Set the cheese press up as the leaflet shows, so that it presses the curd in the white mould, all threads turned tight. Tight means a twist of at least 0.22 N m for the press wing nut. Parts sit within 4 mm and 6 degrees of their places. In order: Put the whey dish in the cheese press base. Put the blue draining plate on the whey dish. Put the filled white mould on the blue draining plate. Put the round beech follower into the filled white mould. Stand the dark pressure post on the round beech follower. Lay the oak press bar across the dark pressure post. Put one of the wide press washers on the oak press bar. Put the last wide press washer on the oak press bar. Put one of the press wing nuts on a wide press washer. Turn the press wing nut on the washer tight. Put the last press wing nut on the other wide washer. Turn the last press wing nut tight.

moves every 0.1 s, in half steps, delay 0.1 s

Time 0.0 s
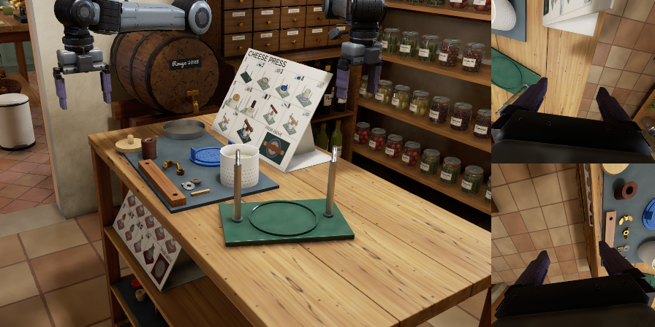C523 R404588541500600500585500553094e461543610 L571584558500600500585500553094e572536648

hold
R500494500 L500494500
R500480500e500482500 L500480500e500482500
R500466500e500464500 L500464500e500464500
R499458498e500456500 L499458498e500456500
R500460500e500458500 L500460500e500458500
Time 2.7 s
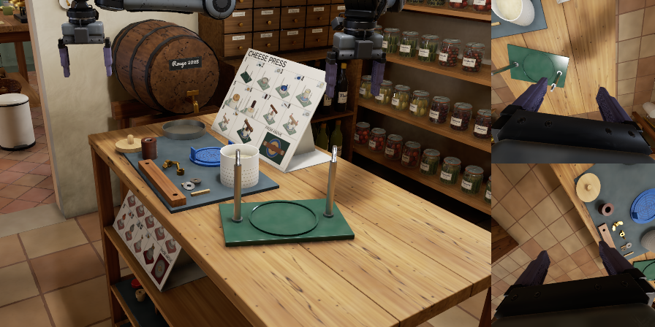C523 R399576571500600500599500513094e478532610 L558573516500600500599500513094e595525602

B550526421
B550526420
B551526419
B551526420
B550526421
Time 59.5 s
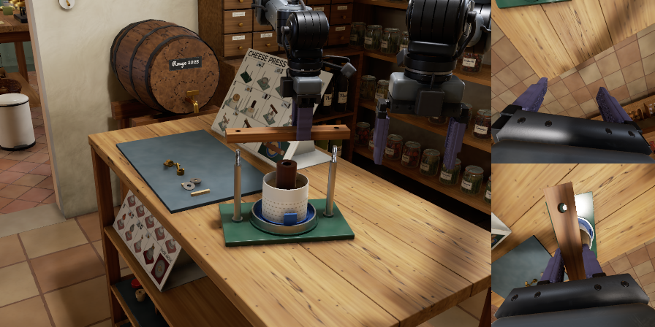C523 R530589497501600502513502401035e518533585 L564573424500600500599500486094e610533501

R499518498
R499538498
R500538500
R500530500
R500528500
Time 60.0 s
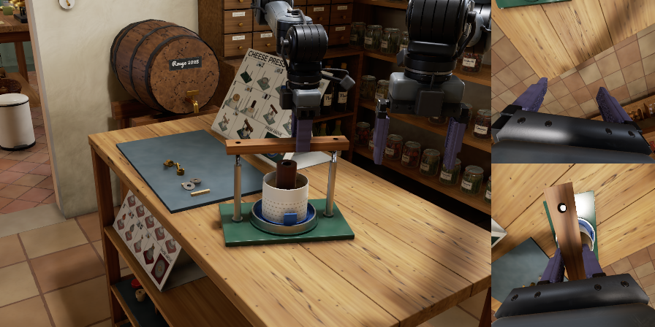C523 R530596496501600502513502401035e518533585 L564573424500600500599500486094e610533501

R500528500
R500528500
R500524500
R500514500
hold
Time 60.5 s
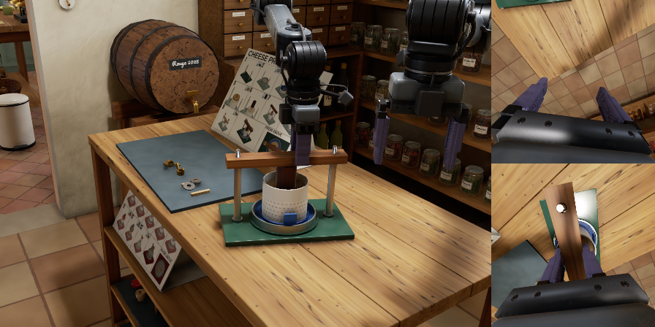C523 R530604496501600501513501401035e517533584 L564573424500600500599500486094e610533501

hold
R500504500500500500521
hold
hold
hold
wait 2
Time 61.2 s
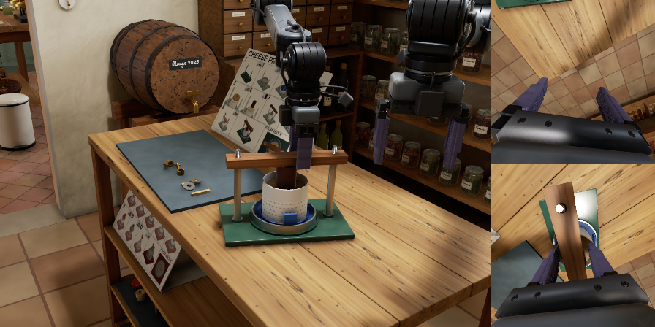C523 R530604496501600501513501401056e517533584 L564573424500600500599500486094e610533501

R493480504
R485448511500498500500
R464444526500492500492
R437468546500484500500
R419490560500480500500
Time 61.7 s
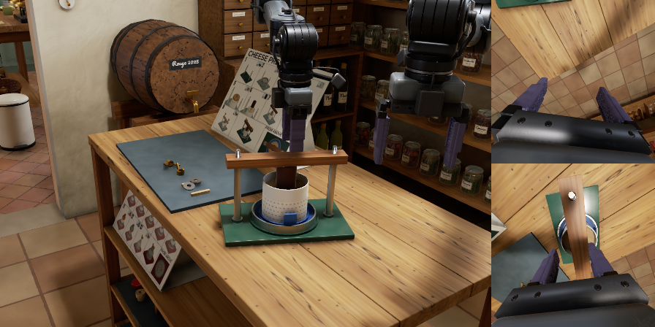C523 R524595500501600501517501402056e517532588 L564573424500600500599500486094e610533501

R414502564500478500500
R416516563501478502500
R418534558501480502500
R421546555501482502500
R427554553500482500500e493496517
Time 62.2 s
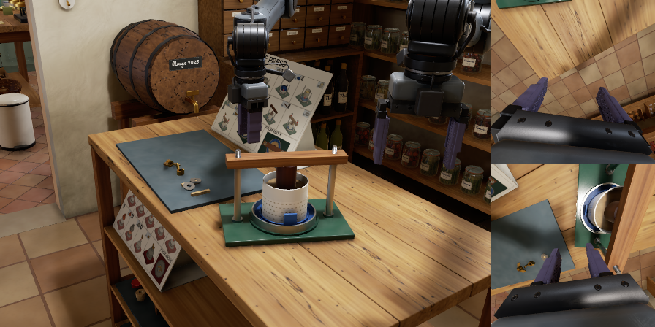C523 R500600518500600501537501407048e522530602 L564573424500600500599501486094e610533501

R427558553500482500500e481498513
R426558551500482500500e475498512
R427558553500482500500
R429558553500482500500
R432554550501484502500
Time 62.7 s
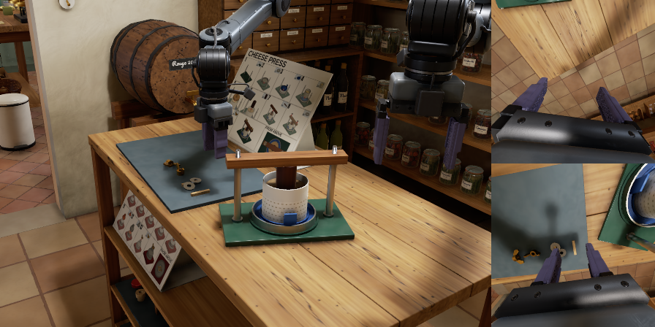C523 R480616532501600501553500415048e517529606 L564573424500600500599500486094e610533501

R438548543499486503500
R456534531498490501500
R481514513
R498504501500498500500
hold
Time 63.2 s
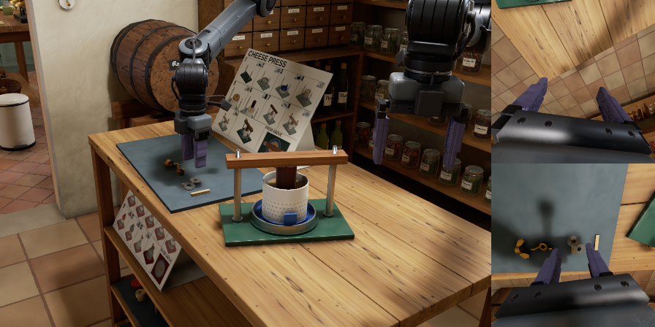C523 R469625541500600500561500421048e508528607 L564573424500600500599500486094e610533501

hold
R501526502
R503550501
R502548499
R500536500
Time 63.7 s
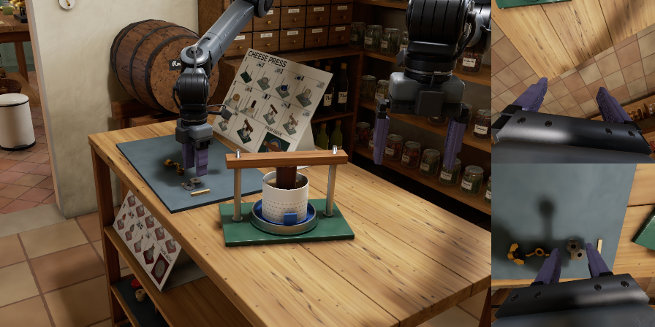C523 R469632541500600500561500421048e506529606 L564573424500600500599500486094e610533501

R500528500
R502520499
R500510500
R500504500
hold
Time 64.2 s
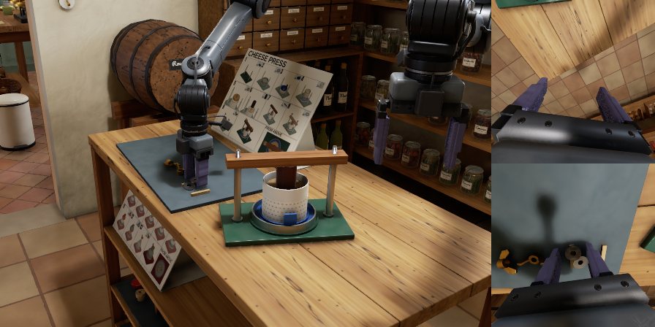C523 R469638541500600500561500421048e503529603 L564573424500600500599500486094e610533501

hold
R500500500500500500469
hold
hold
hold
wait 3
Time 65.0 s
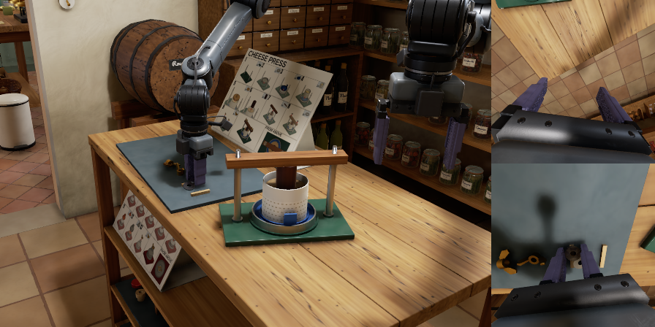C523 R469638541500600500561500421028e503529603 L564573424500600500599500486094e610533501

hold
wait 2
R513468494500502500500
R529438484500506500500
R551438475500510500500
R567444466500512500500
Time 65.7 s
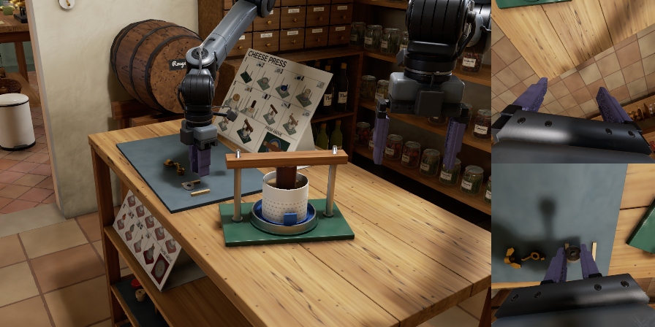C523 R473630539500600500559500419028e507529606 L564573424500600500599500486094e610533501

R575446461502514499500
R575448461502514499500
R576450461500514500500
R576450463500514500500
R576448461500514500500
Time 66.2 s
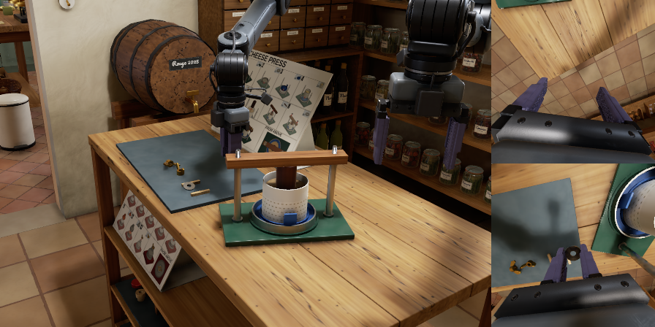C523 R494615528500600501547501412028e518529608 L564573424500600500599500486094e610533501

R575448459500514500500
R575448461500514500500
R576450461500514500500
R576452461499514498500
R577452460499514498500
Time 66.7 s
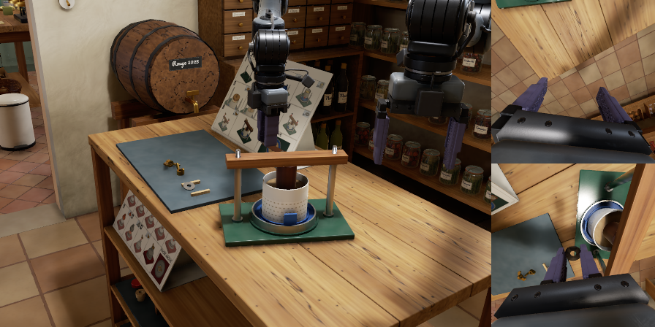C523 R515600517499600501535501406028e517529606 L564573424500600500599500486094e610533501

R581458459500516500500
R581468457500516500500
R582474456500516500500
R585474458502516499500
R575478461499514498500
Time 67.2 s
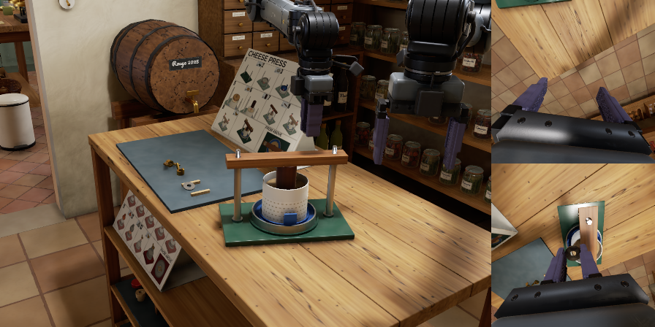C523 R538590505499600500520501402028e513532593 L564573424500600500599500486094e610533501

R563482467499510498500
R536490482500506500500
hold
hold
hold
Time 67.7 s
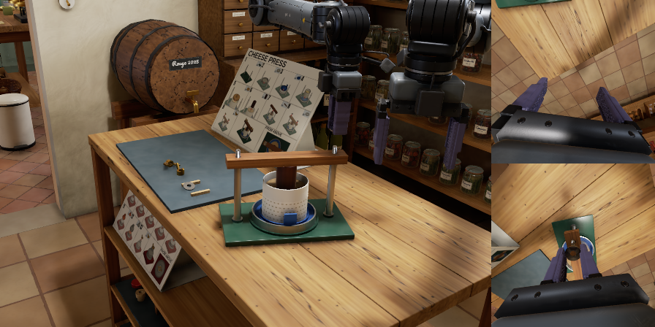C523 R549587499500600500513501401028e515533583 L564573424500600500599500486094e610533501

R500524500
R500544500
R503542501
R502528499
R500522500
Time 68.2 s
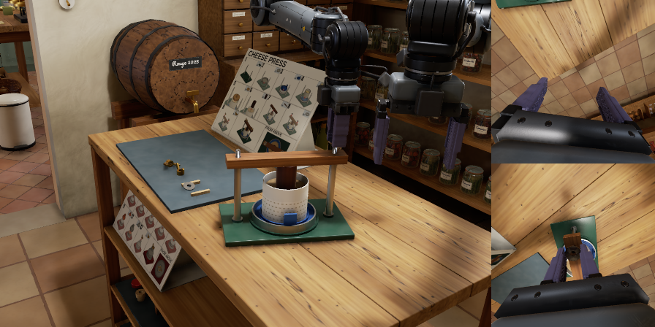C523 R549595499500600501513501401028e516533583 L564573424500600500599500486094e610533501

R500520500
R500518500
R500516500
R500510500
hold
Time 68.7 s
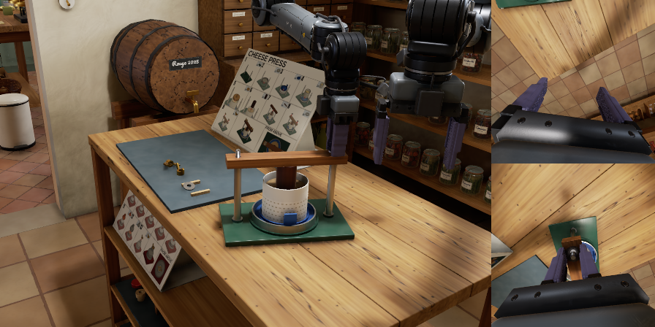C523 R549600499500600500513500401027e517533583 L564573424500600500599500486094e610533501

hold
R500504500500500500519
hold
hold
hold
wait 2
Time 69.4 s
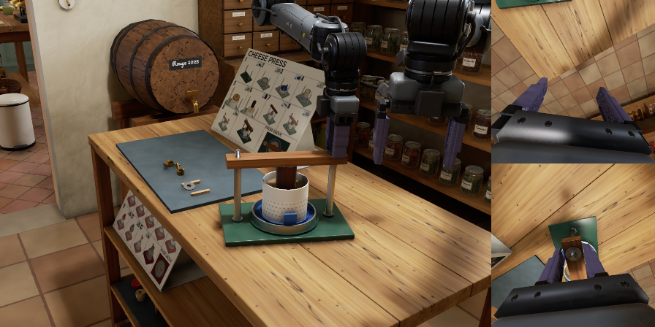C523 R549600499500600500513500401045e517533583 L564573424500600500599500486094e610533501

hold
hold
R494482502500502500500
R487452506501504502500
R464446514501512504503
R432468524500524506500
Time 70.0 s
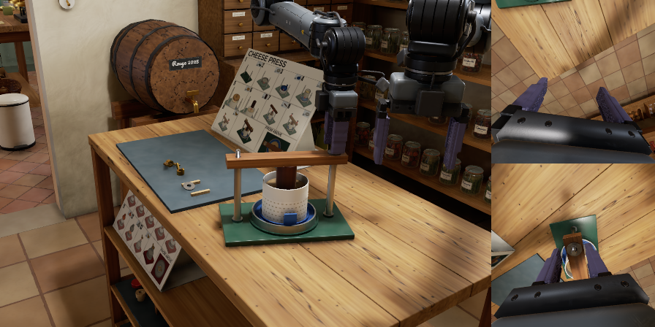C523 R548595500499600500511501401046e516533584 L564573424500600500599500486094e610533501

R411492536501532508500
R407506537503534510500
R409512536503534510500e475492540
R409512536503532510500
R407518539505532509500
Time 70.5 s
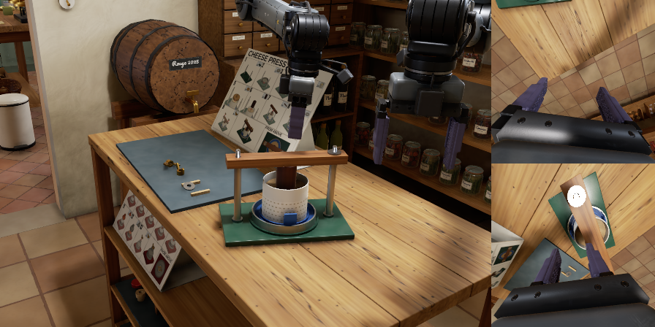C523 R525592508493600503483502401049e507531594 L564573424500600500599500486094e610533501

R409526536505532509500
R411534536505532509500
R411538536505532509500
R413538537504532507500
R413538537504532507500
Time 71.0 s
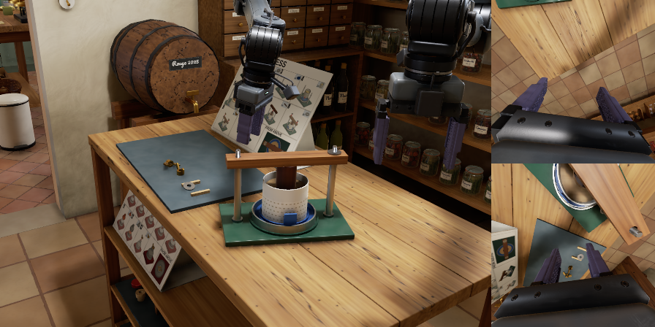C523 R500600519487599511453503412049e504530601 L564573424500600500599500486094e610533501

R415540536507532508500
R415540536507530508500
R420546532506528506500
R428558530506528504500
R442566523504522505500
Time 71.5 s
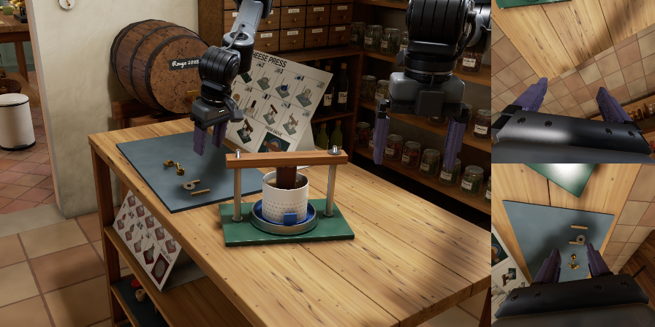C523 R476612529486597521429505430049e506530600 L564573424500600500599500486094e610533501

R461568517503514503500
R480552509503508501500
R492522502
hold
hold
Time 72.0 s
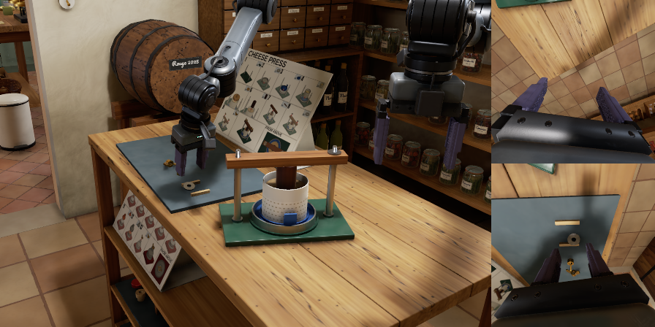C523 R466626533487596526420505440049e507532591 L564573424500600500599500486094e610533501

hold
R498524501499512503500
R496548506499524504500e502504468
R497548505501522502500
R497536505501514502500
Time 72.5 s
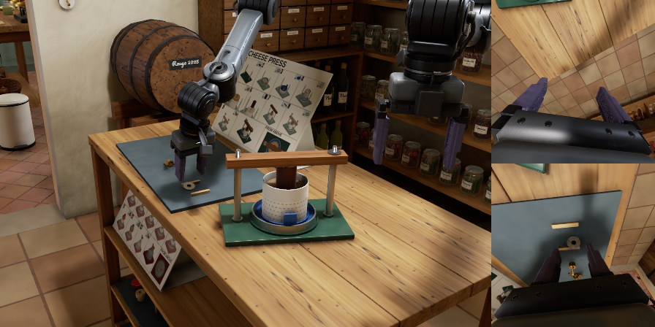C523 R466632534488596527415504447049e508532587 L564573424500600500599500486094e610533501

R499528503499508503500
R499522503
R501512502
hold
hold
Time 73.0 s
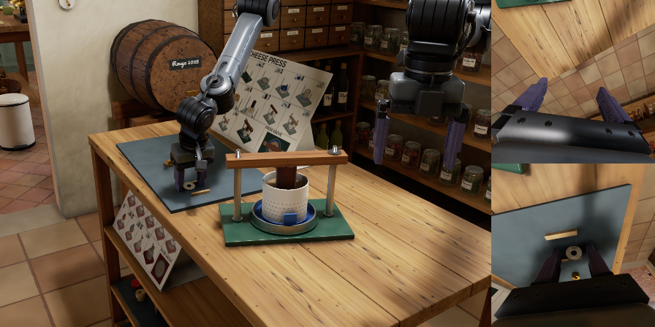C523 R466639535488595527411502454049e508532582 L564573424500600500599500486094e610533501

hold
hold
hold
R500500500500500500468
hold
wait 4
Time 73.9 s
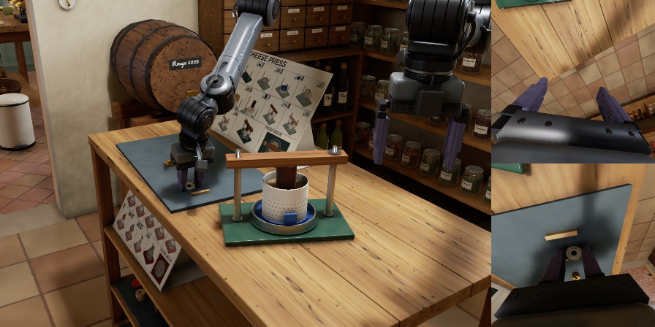C523 R466639535488596527411502454029e508532582 L564573424500600500599500486094e610533501

hold
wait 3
R501462496499496498500
R505424490499492498500
R513408483497484499500
R524406469494474496500
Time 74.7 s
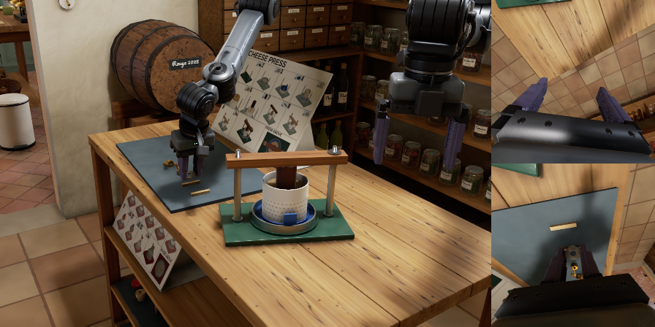C523 R466628533488596526414502450028e509532588 L564573424500600500599500486094e610533501

R533412453494464494500
R540420443493454492500
R546428435491448490500
R551432431490444489500
R555434429491442486500
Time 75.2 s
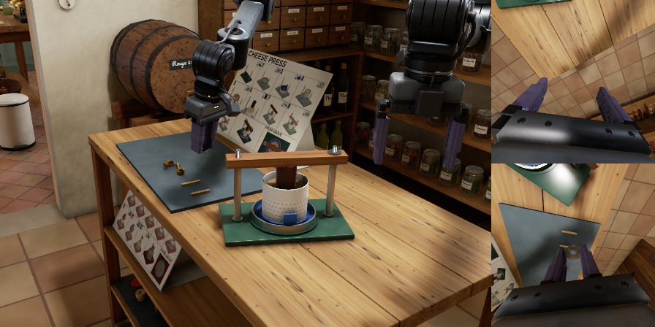C523 R477605518486598512441502419028e507531596 L564573424500600500599500486094e610533501

R555436429493442485500
R554442428496442487500
R556450427497440484500
R553462430497442484500
R546476441498452488500
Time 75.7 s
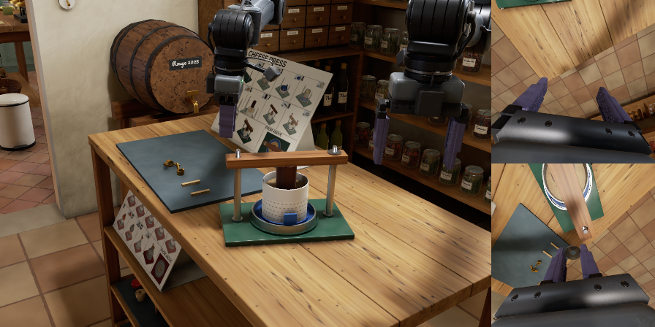C523 R492589498497600502495502400028e513533587 L564573424500600500599500486094e610533501

R529488465499472492500
hold
hold
R499502503500500500500
hold
